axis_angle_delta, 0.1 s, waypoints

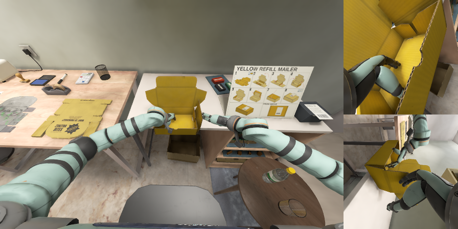R 460 -188 121, 72 -1 -69, 20 96 19, 60, tips 13 4 105, 17 76 106, 3 77 106. L 491 21 13, 2 0 -100, -87 49 -2, 81, tips 13 8 103, 18 -89 104, 3 -92 105. Base. Head 1 47. Camera 101 0 574, 64 2 -77, 2 -100 0

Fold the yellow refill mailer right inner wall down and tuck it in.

right position: 3.3 3.7 -0.2; rotation: 0.65 0.74 0.14 8.5; gripper: 6.7; thumb: 0.0 -0.4 0.0; index: 0.0 0.2 0.0; middle: 0.0 0.4 -0.1
left position: 0.0 0.2 -1.0; rotation: 0.28 0.81 -0.52 1.4; gripper: 7.1; thumb: 0.1 -0.3 0.1; index: 0.0 0.0 0.1; middle: 0.1 0.9 0.3
base: -0.1 0.0 0.0
